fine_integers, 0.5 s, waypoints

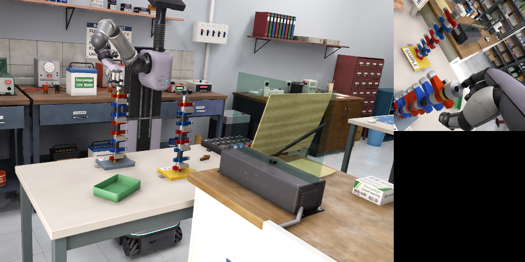R 517 -463 347, 0 0 -100, 97 25 0, 31, tips 13 11 104, 11 73 105, 5 37 62, -8 34 55. Base. Camera 1915 -1070 586, -77 58 -26, 58 81 10
51665,-46340,34680,-19208,-24849,16,3132,1274,1105,10410,1079,7306,10530,529,3689,6213,-819,3382,5517,0,0,0

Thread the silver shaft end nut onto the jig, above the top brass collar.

49807,-46922,34569,-19218,-24840,19,1657,1266,1060,10412,1333,6195,10521,529,3636,6160,-819,3365,5538,-7,23,2
